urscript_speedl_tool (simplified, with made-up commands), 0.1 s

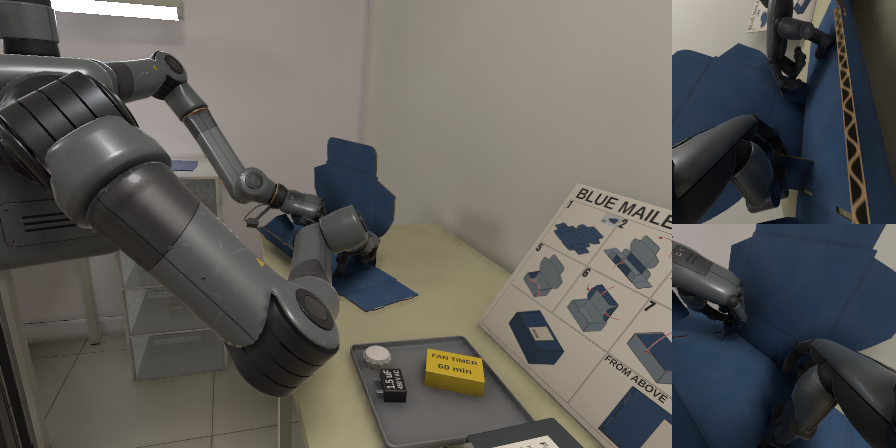R 52 391 874, -11 91 40, 56 -28 78, 29, tips 17 15 108, 27 77 110, 6 44 75, -13 40 67. L -25 368 1031, 42 76 50, -90 29 32, 0, tips 12 -37 105, 24 -50 109, 6 -45 64, -14 -43 57. Base. Camera 407, 1 32 95, 100 -4 0

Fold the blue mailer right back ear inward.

right: speedl(in_tool([-0.047, -0.102, -0.055, 0.03, -0.06, 0.16]), a=5)
right: rq_move(176)
right: set_thumb([0.000, 0.000, 0.000])
right: set_index([0.000, 0.000, 0.000])
right: set_middle([0.000, 0.000, 0.000])
right: set_ring([0.000, 0.000, 0.000])
left: speedl(in_tool([0.000, -0.004, 0.002, 0.00, 0.00, 0.00]), a=5)
left: rq_move(255)
left: set_thumb([0.000, 0.000, 0.000])
left: set_index([0.000, 0.000, 0.000])
left: set_middle([0.000, 0.000, 0.000])
left: set_ring([0.000, 0.000, 0.000])
set_base([0.000, 0.000, 0.00])
